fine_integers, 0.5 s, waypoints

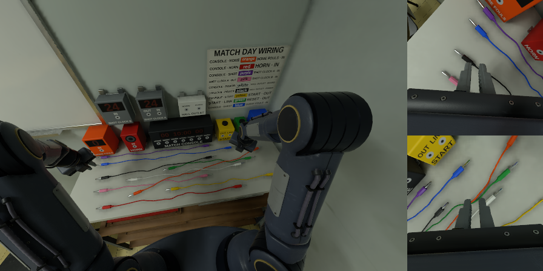R 487 -266 140, 36 -9 -93, -57 -81 -15, 12. L 497 444 138, 37 6 -93, 60 -78 19, 12. Base. Camera 52 -12 726, 68 -11 -72, -16 -99 0
48704,-26645,14010,-28968,9601,-5910,1241,49658,44354,13751,28443,10150,5742,1208,0,0,0

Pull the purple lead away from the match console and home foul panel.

56026,-15404,11534,-24910,16383,-4610,1241,57838,45163,10936,23621,16837,4874,1208,-18,-18,-3
